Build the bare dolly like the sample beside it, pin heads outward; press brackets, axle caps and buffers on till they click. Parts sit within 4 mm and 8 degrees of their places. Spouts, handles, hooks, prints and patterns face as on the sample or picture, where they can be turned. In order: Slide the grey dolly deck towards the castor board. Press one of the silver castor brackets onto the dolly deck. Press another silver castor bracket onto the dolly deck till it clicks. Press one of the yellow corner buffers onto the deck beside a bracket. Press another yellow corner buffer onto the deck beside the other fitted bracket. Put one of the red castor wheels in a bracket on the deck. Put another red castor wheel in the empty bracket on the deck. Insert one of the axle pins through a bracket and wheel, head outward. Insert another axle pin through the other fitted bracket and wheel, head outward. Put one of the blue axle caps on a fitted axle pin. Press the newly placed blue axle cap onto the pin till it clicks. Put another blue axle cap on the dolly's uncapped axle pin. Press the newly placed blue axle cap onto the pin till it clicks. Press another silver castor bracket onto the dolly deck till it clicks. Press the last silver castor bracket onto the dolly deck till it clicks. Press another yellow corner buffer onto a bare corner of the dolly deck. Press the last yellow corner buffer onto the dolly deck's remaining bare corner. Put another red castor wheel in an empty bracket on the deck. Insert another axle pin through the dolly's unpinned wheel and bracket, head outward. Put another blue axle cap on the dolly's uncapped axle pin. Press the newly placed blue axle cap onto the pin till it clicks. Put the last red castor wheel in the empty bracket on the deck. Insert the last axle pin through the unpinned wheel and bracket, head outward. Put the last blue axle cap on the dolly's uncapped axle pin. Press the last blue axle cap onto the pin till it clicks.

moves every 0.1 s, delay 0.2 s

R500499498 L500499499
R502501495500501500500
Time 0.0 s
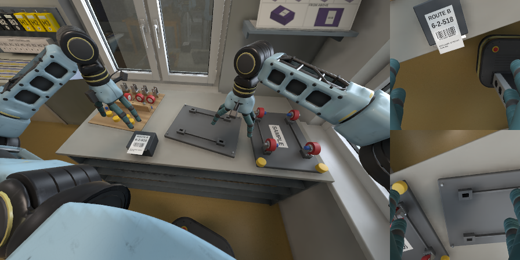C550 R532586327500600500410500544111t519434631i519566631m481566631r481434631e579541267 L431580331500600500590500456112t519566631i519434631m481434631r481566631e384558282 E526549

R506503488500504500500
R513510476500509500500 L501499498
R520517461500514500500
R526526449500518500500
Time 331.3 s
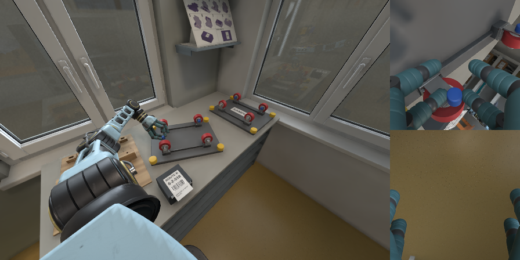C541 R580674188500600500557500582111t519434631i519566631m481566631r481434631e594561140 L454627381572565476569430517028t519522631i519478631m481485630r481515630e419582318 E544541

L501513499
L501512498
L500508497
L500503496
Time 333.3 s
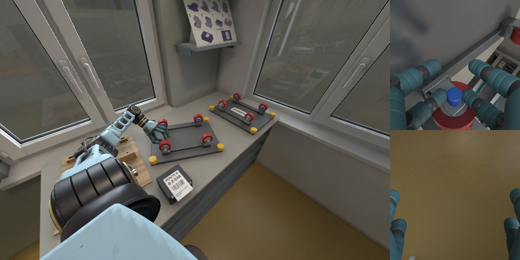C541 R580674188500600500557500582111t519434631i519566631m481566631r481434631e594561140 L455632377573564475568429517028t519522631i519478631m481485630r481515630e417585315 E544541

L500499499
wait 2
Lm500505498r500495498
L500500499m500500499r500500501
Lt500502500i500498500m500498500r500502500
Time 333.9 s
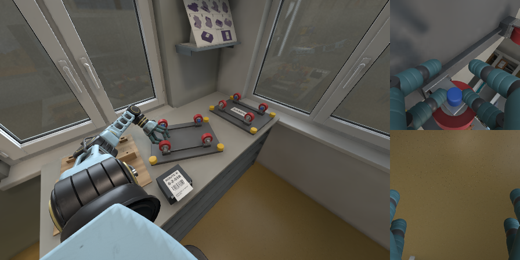C541 R580674188500600500557500582111t519434631i519566631m481566631r481434631e594561140 L455632377573564475568429517028t519522631i519478631m481485630r481515630e417586315 E544541

L500498499t500505500i500495500m500496500r500504500
L500495499t500510500i500489500m500487501r500514500
L500490499501500501500t500521500i500479500m500475501r500526500
L501485499504503502500t500523500i500477500m500472501r500529501
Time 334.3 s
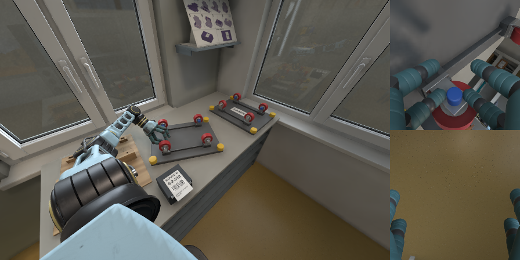C541 R580674188500600500557500582111t519434631i519566631m481566631r481434631e594561140 L455632377573564475568429517034t519525631i519475631m481481630r481518630e417586315 E544541

L501481498508506503500i500483500m500479500r500521500e489490496
L503481495515512506500
L504484493520517508500
L506487491524522511500
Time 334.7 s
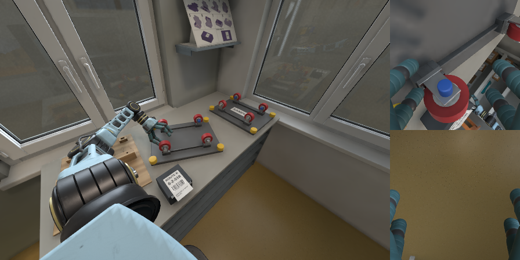C541 R580674188500600500557500582111t519434631i519566631m481566631r481434631e594561140 L455627376570567476571430510079t519548631i519453631m481454632r481546631e415584314 E544541

L507490490525525512500
L507492490524527513500r500501500
L507494490523528513500
L507495490521529514500
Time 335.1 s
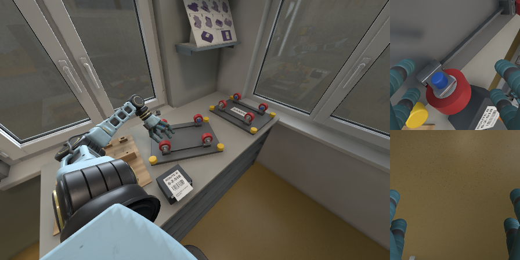C541 R580674188500600500557500582111t519434631i519566631m481566631r481434631e594561140 L457623374553582481577443471083t519550631i519451631m481451631r481548631e410581310 E544541

L507497490519530514500
L507499491517531515500
L507501490515532516500
L507503490514532516500
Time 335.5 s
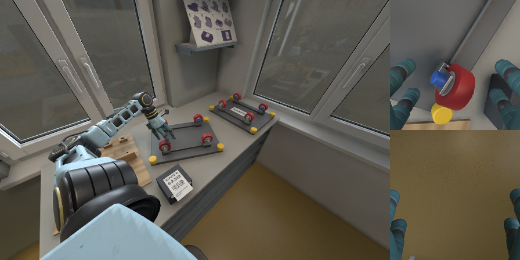C541 R580674188500600500557500582111t519434631i519566631m481566631r481434631e594561140 L459622371532594489567469433083t519550631i519451631m481451631r481549631e408580309 E544541

L506505490511531516500e499485506
L505508492509526514500e500484507
L504511494506520512500e501486507
L503513496504513507500
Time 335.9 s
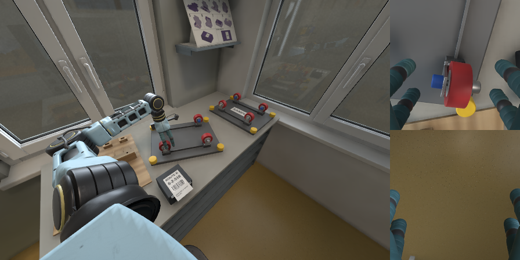C541 R580674188500600500557500582111t519434631i519566631m481566631r481434631e594561140 L461623368509599497539493408083t519550631i519451631m481451631r481549631e407576310 E544541

L501514497502507504500
L500512498
L500508499
L500504500
